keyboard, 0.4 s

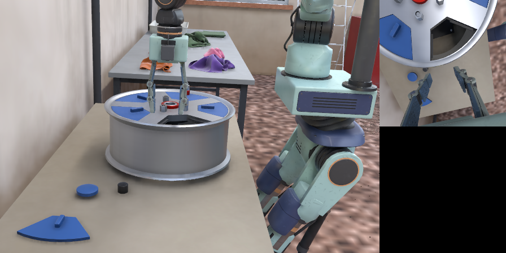R -44 319 1084, 0 100 0, 100 0 -2, 62. Base. Camera 567, 2 33 94, 100 -5 0

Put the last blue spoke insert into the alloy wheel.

B 0 67 -0.1
